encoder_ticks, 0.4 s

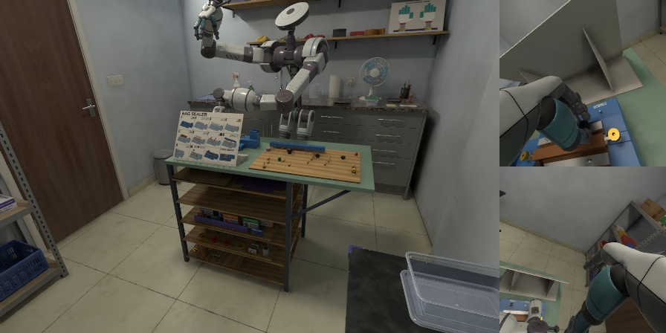R joints 113 47 -57 104 -104 106 -131, 650 -221 1494, 0 0 -100, 100 0 0, 119, tips 21 -14 152, 30 130 154, 6 130 155. L joints 69 1 -74 81 17 -106 99, 700 -174 916, 0 1 -100, -82 -57 -1, 16, tips 22 -40 153, 34 -75 155, 9 -77 154. Torso joints 544. Base. Camera 1834 1043 1395, -70 -58 -41, -63 78 -4
3336,2587,1400,3231,861,3258,562,119,21,-14,152,30,130,154,6,130,155,2837,2061,1203,2965,2246,837,3172,16,22,-40,153,34,-75,155,9,-77,154,544,0,0,2048

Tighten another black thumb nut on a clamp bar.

3336,2586,1400,3231,861,3258,562,119,21,-14,152,30,130,154,6,130,155,2842,2094,1187,3004,2260,900,3102,1,22,-47,151,33,-70,153,9,-74,153,544,0,0,2048
